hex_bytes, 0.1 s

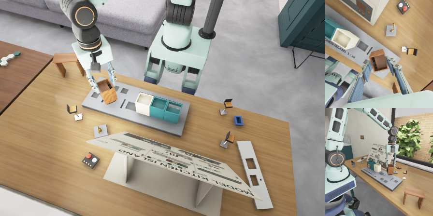R -186 524 422, 0 100 0, -84 0 -55, 51. Base. Camera 679, 5 85 53, 100 -6 0

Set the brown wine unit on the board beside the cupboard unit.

86B7A27FC7F0802662A9C800800800
